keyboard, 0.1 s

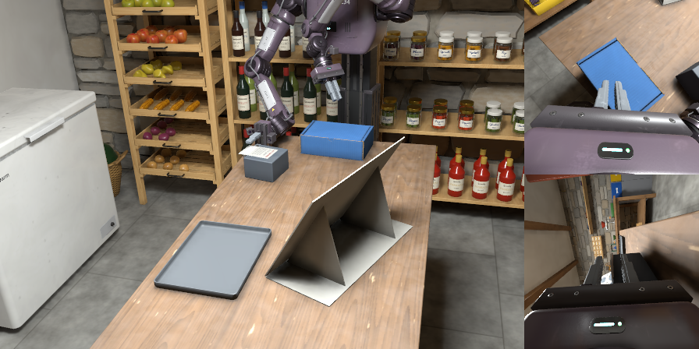R -87 781 1793, -48 0 -88, 0 100 -1, 30. L 232 673 1953, 28 76 -58, -90 0 -43, 10. Base. Camera 1694, -3 45 89, 100 6 0

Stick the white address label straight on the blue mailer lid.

R> s1
